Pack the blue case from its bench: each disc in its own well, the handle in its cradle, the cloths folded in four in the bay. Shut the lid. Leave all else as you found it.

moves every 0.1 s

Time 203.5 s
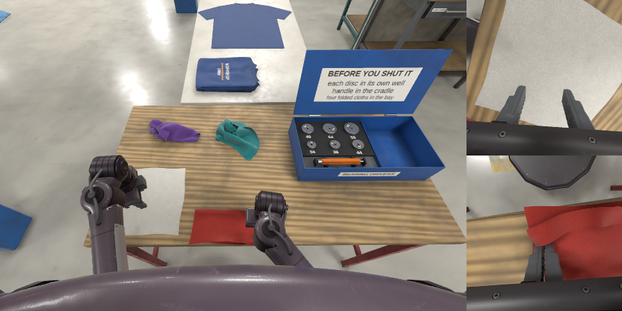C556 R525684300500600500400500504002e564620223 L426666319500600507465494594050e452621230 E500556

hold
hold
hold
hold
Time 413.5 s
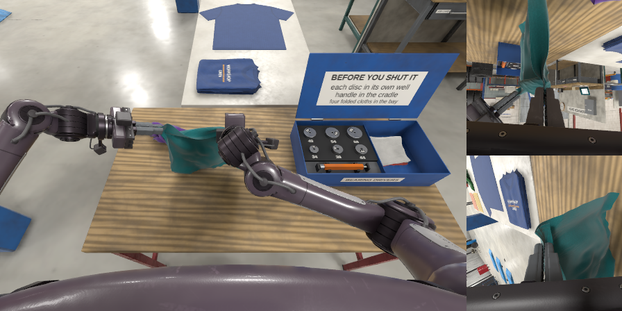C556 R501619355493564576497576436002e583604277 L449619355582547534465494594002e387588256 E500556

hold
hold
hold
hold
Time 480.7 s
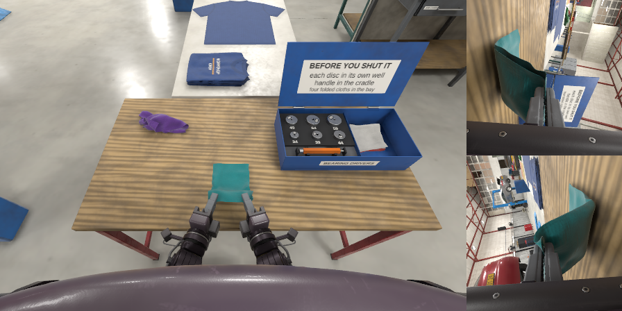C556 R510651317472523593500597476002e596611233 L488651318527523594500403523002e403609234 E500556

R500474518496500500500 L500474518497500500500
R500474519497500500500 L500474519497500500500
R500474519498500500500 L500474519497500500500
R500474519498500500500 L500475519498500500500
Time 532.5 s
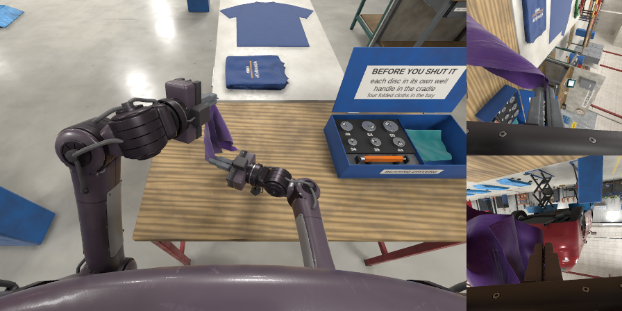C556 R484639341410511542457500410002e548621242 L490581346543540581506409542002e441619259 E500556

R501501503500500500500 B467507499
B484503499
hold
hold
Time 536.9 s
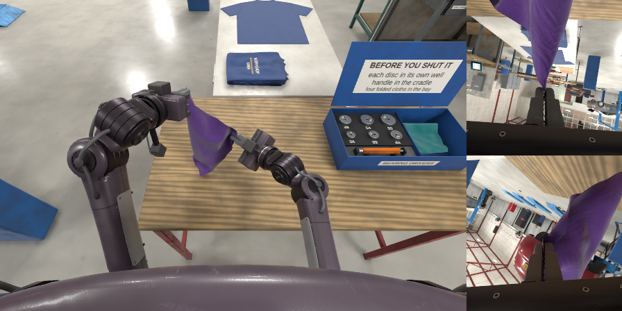C556 R502632359437528572448554434002e549621233 L472589359530542586405514527002e457620247 E500556

R503494505504503493500 L493504504494492487500e499500503
R503495505504503492500 L493504505494492487500e499499504
R503495506503503492500 L493505505495491487500e494500502
R504494506503503492500 L491505505495491488500e495501500
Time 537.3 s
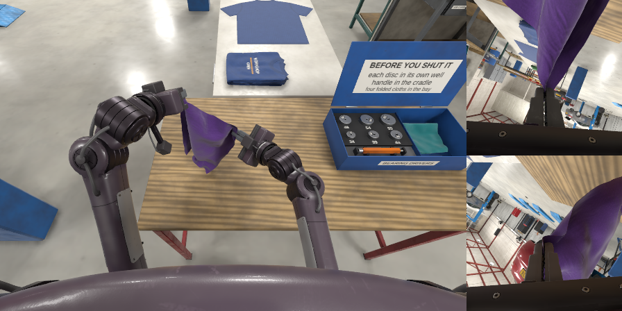C556 R503630362444532576452563439002e548621233 L468591362527544586407535512002e456620248 E500556

R503494506502503491500 L491506506495491488500e499500499
R504494506501503490500 L492506506496490487500e499501498
R504494506501503490500 L492507506496490488500e498502498
R504494506501503490500 L492507506496490488500e498500499
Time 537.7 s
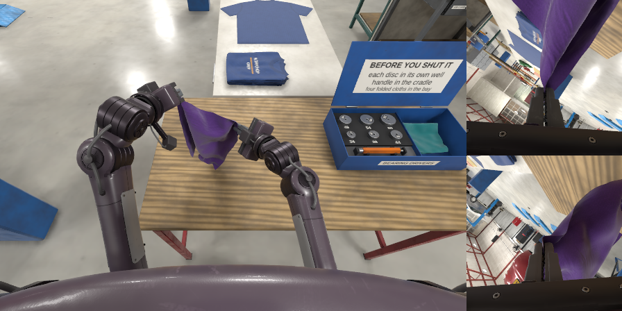C556 R505627365452538579460571442002e549621235 L464594365523545586415552496002e456620247 E500556

R503494506501503490500 L493507506496490488500
R503493506501503490500 L493508506496490488500
R503493506501503490500 L492508506495490488500
R503493507502503490500 L493508506495490487500
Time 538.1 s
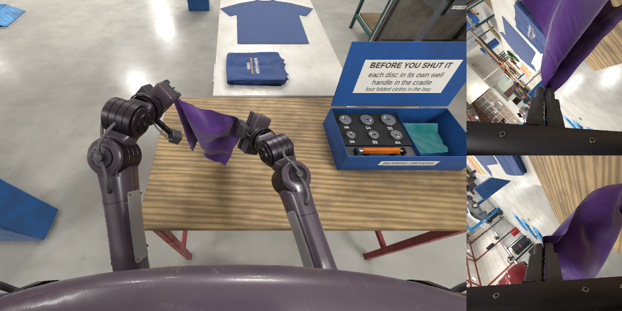C556 R506625369462543582469577445002e551621238 L461598369519548586428566479002e456620246 E500556

R503493507502503490500 L494508506496490488500
R503493506501503490500 L494508506496490488500
R503492506500503490500 L494509506496489488500
R503493506500504491500e503498518 L494509506496489488500
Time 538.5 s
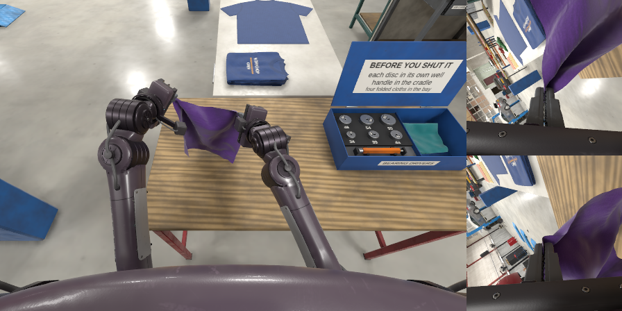C556 R507622372473548584478582446002e554621244 L458603372514550585447576464002e457620247 E500556

R502493507499503491500 L494510507497489489500
R501492507498503490500 L494509507497488489500
R501492507498503490500 L494510507497488489500
R501492507499503491500 L495510507497488489500
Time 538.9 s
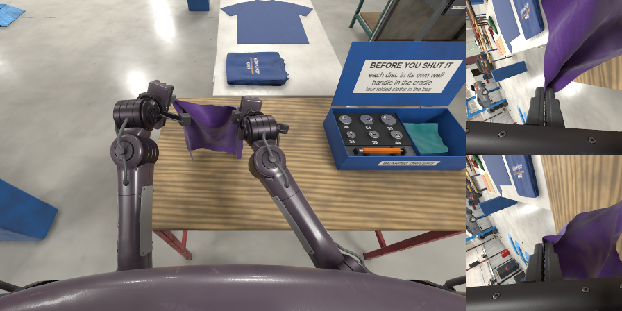C556 R508619375484553583487583445002e557619254 L456607376508552585468582452002e455620248 E500556

R501492508499503491500 L497511506497488489500
R501491507498503491500 L496511506497488490500
R501492506498503491500 L496510506497489490500
R501493506498503491500 L496509506497490490500
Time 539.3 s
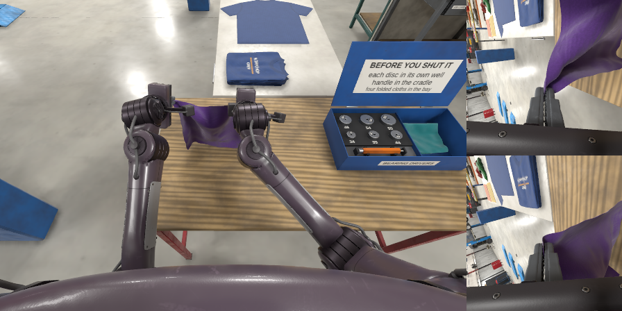C556 R508616379495556583496582444002e560615266 L454612379502556583491583445002e454620251 E500556

R501494504499502493500 L498507504498492492500
R501495502499501496500 L499504502499494495500
R501497500499501498500 L500502500499497498500
hold
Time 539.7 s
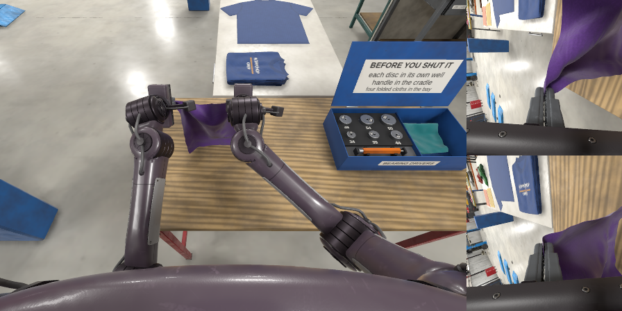C556 R508614380500558582500582442002e561611273 L453614380500557582500582443002e455619252 E500556

hold
hold
L500499499
hold
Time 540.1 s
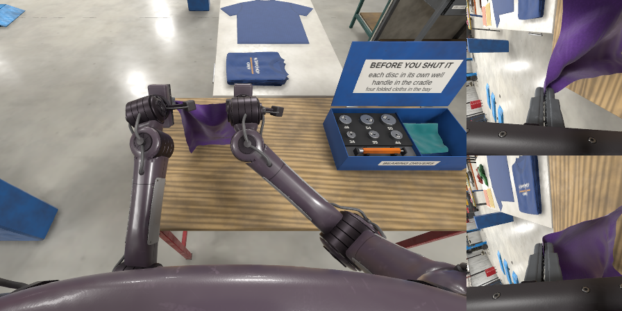C556 R508614380500558582500582442002e561611274 L453614380500557582500582443002e455619253 E500556

hold
hold
hold
hold
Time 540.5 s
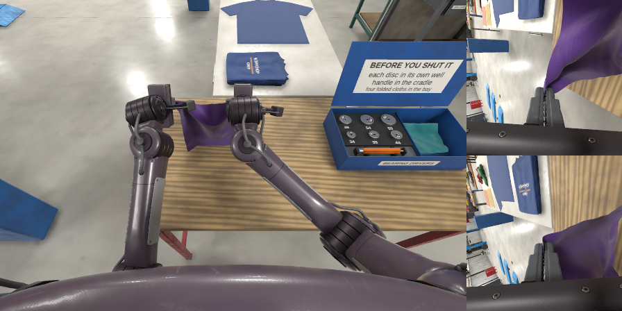C556 R508614380500558582500582442002e561611273 L453614380500557582500582443002e455619253 E500556

hold
hold
hold
hold
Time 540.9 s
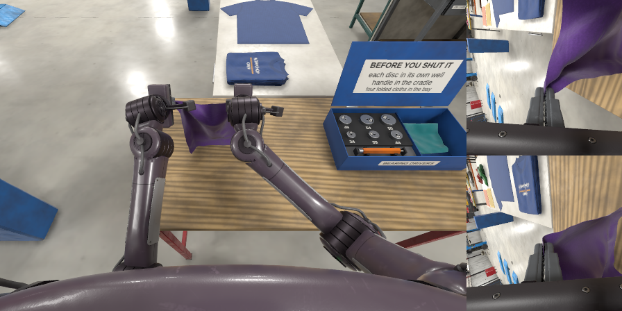C556 R508614380500558582500582442002e561611273 L453614380500557582500582443002e455619253 E500556

hold
hold
hold
hold
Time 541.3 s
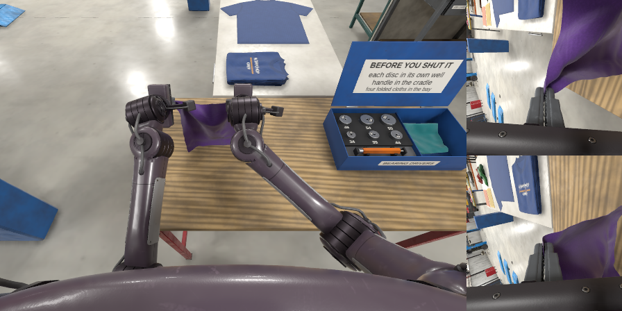C556 R508614380500558582500582442002e561611273 L453614380500557582500582443002e455619253 E500556

hold
hold
hold
hold
hold
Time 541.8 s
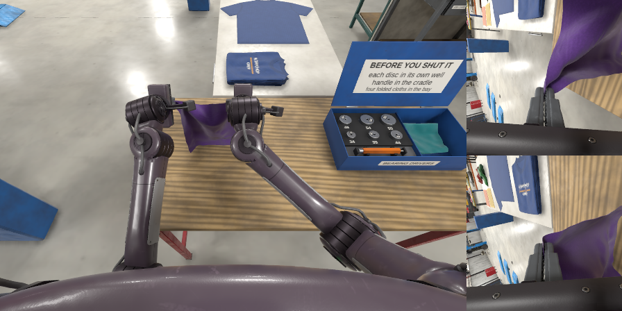C556 R508614380500558582500582442002e561611273 L453614380500557582500582443002e455619253 E500556

R502499499 L498499499
R504499500 L496499500
R505499500 L496499501
R505499500 L497499501
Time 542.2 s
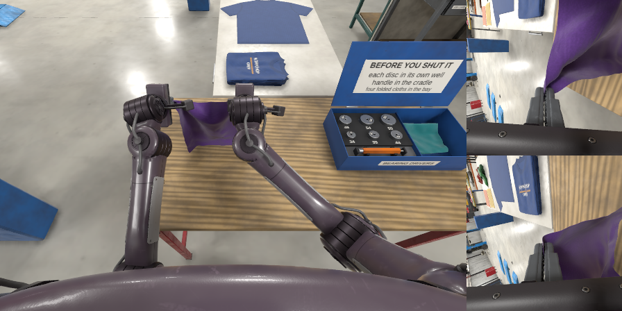C556 R510614381500558582500582442002e562612273 L452614381500557582500582443002e456619253 E500556

hold
hold
L500499498
R500499499
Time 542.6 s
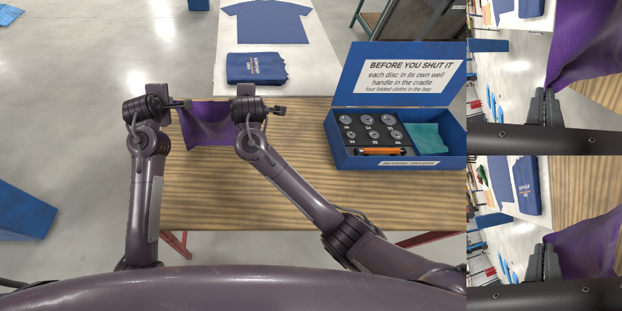C556 R510614381500558582500582442002e562612273 L451614381500557582500582443002e456619253 E500556

hold
hold
hold
hold
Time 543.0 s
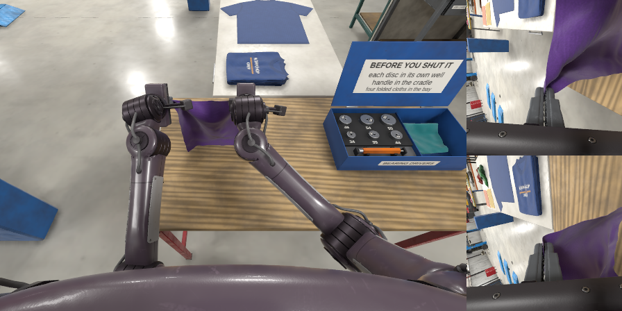C556 R510614381500558582500582442002e562612273 L451614381500557582500582443002e456619253 E500556

hold
hold
hold
hold
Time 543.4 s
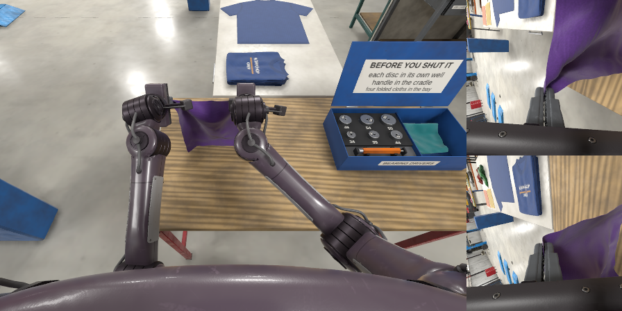C556 R510614381500558582500582442002e562612273 L451614381500557582500582443002e456619253 E500556

hold
hold
hold
hold
hold
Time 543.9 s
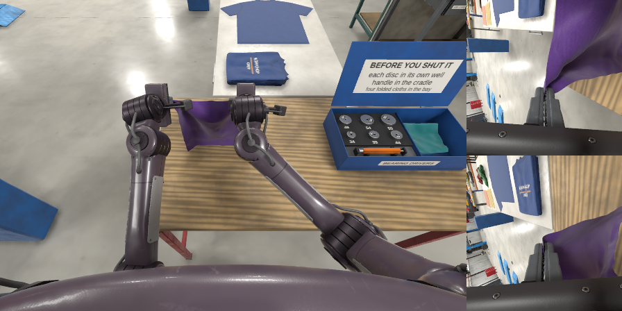C556 R510614381500558582500582442002e562612273 L451614381500557582500582443002e456619253 E500556

R501502503 L500502504499500500500
R502506508498499500500 L499506509498500500500
R502509507497499500500 L499509507498500500500
R501511502497500500500 L499511501497500500500
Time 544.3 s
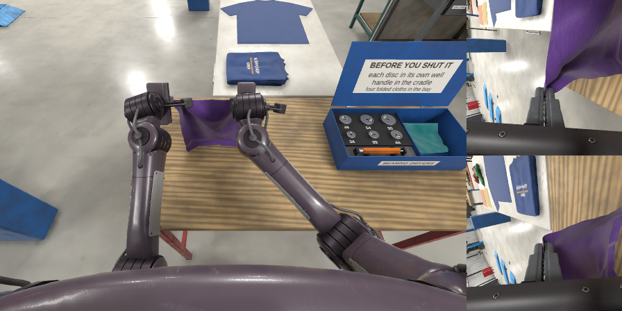C556 R511617384500560580500580440002e559612272 L451617384500559580500580441002e456618256 E500556

R501509490 L499509490e497502495
R501507480499500500500 L499507480498500500500e497504487
R501508475498500500500 L500508475e499504483
R501510476498500500500 L501510476498500499500e500503482
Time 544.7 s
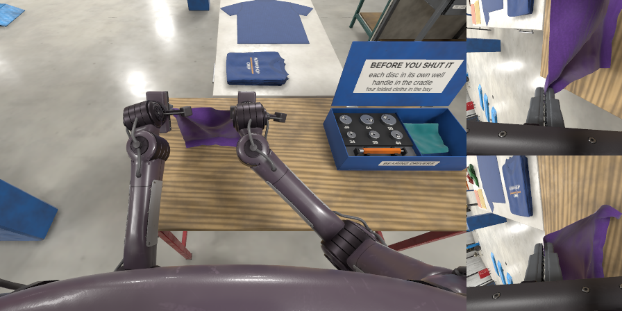C556 R511621377500562578500578438002e562614269 L450621377500562578500578438002e455620250 E500556

R500514477498500499500 L501514478e501503481
R500517478498500499500 L501517478498500500500e502502479
R500518477497500500500 L501519477497500500500
R500519476 L500519476
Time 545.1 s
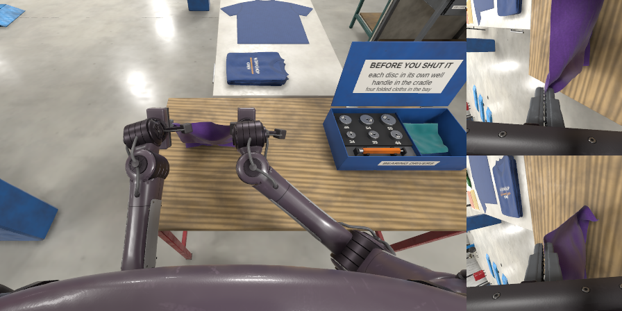C556 R511629368500565576500576435002e567616264 L451629368500565576500576435002e456621240 E500556

R500520476498500500500 L500519476498500500500
R501520476498500500500e503505485 L500520476
R500520477498500500500 L501520477498500500500
R500521477498500500500 L500522476e493499477
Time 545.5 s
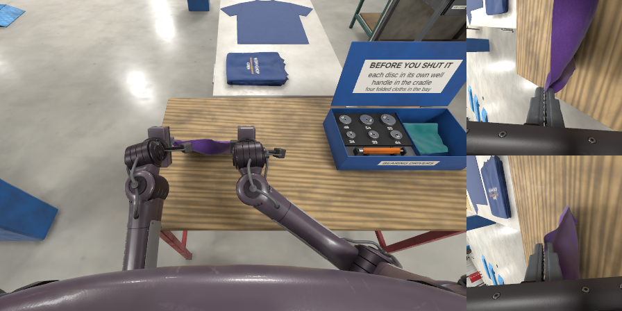C556 R511638358500567574500574433002e570618258 L451638358500567574500574433002e458620229 E500556

R500521476498500499500 L500521477498500500500e485499476
R500521476 L500522476
R500522476498500500500 L500522476499500500500
R500522476 L501522476499500500500
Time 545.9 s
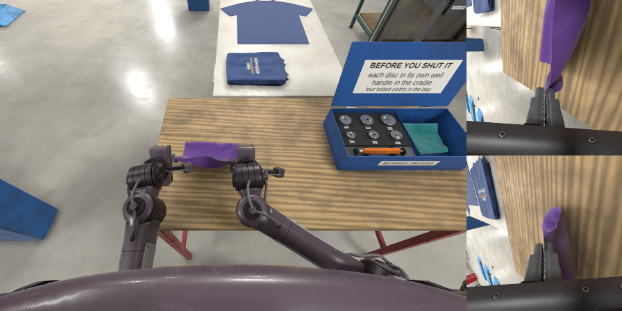C556 R511648348500569573500573431002e573619251 L451648348500568573500573432002e455619217 E500556

R501522476498500500500 L501521476498500500500
R501523475 L500522476
R500522476499500500500 L500522476499500500500
R500521476498500500500 L500522476498500500500e497493481
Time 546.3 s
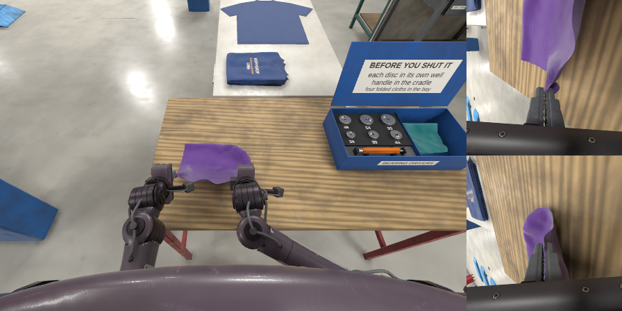C556 R511658337500570571500571430002e575619244 L451658337500570571500571430002e456615208 E500556

R500520478 L500520478
R500519479499500500500 L500518479498500500500
R500517480498500500500 L500518480
R500517481498500500500 L500518480499500500500
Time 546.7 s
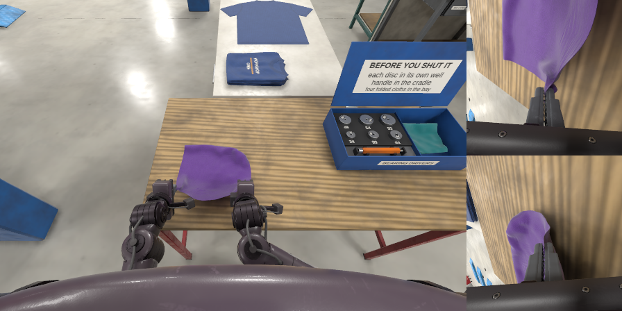C556 R511667328500572570500570428002e577619239 L451667328500572570500570428002e455612201 E500556

R500517481498500500500 L500517480498500500500
R500517480 L500516481
R500517480498500500500 L500517481498500500500
R500516481 L500516481498500500500
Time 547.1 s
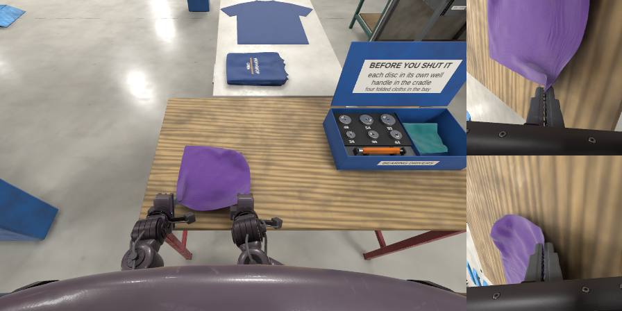C556 R511675320500574568500568426002e577619235 L450675320500574568500568426002e455609196 E500556

R500512483498500500500 L500512483
R500509486 L501509486499500500500
R501507488498499500500 L501507488498500500500
R501506488 L500506488498500500500
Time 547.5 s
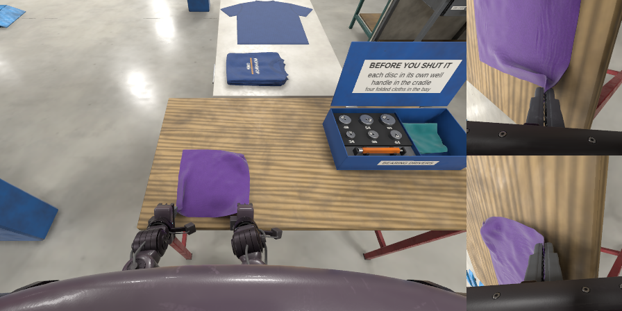C556 R511679314500575566500566425002e578619232 L451679314500575566500566425002e455607193 E500556

R500505488498500500500 L500505488498500500500
R500504489 L500504489498500500500
R500502493499500500500 L500502492
hold
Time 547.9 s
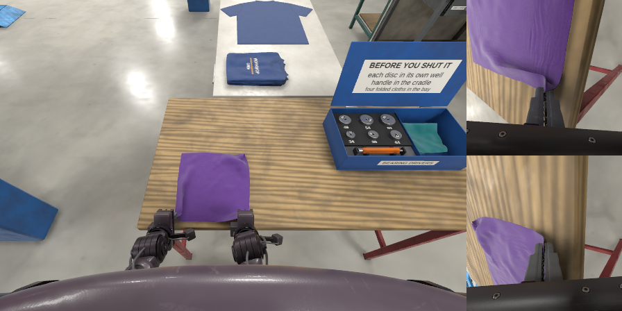C556 R511681310500576564500564424002e578619230 L451681310500577564500564423002e455606191 E500556

hold
hold
hold
L497500498
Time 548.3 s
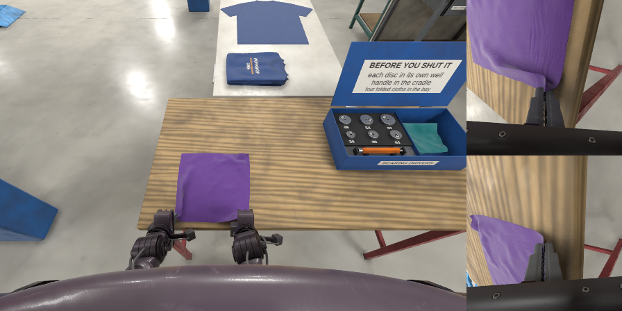C556 R511681310500577564500564423002e578619230 L451681310500577564500564423002e455606191 E500556

R501499499 L493500496
R502499499 L492499495
L492499496
R501500499
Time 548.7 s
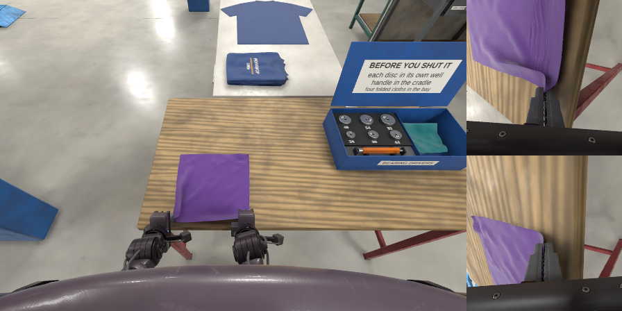C556 R511681310500577564500564423002e579619230 L448681309500577564500564423002e454605190 E500556

hold
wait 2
R500499499500500500513 L500500499500500500513
hold
hold
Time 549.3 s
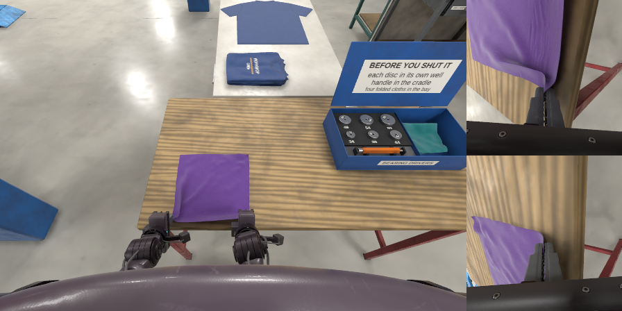C556 R511681310500577564500564423002e579619230 L447681309500577564500564423002e454605190 E500556

L500499499
hold
hold
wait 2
R501497494 L499497494
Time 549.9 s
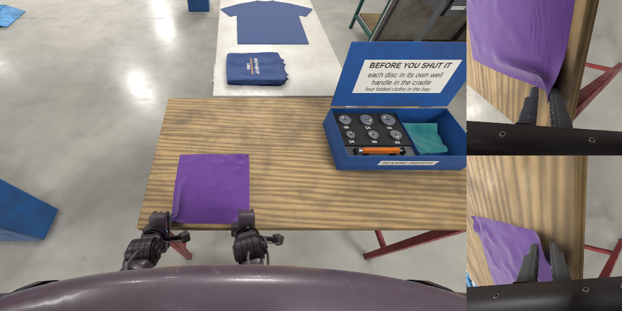C556 R511681310500577564500564423015e579619230 L447681309500577564500564423014e454605190 E500556

R501494490 L499494490
R501495492e495500486 L499495493
Re487501478 L500498497
Re484500476
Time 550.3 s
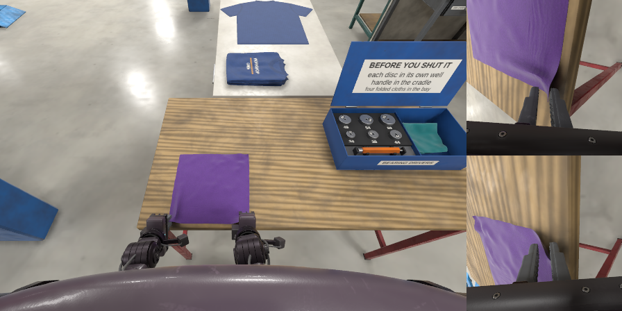C556 R512679308500577564500564423015e577618224 L447680306500577564500564423015e454603188 E500556

R500500500500500500527e483498477 L500499500500500500527
R501497497e488498481 L499497497e496497497
R501492492 L499493493
R502487493498497500500 L499487493499502502500
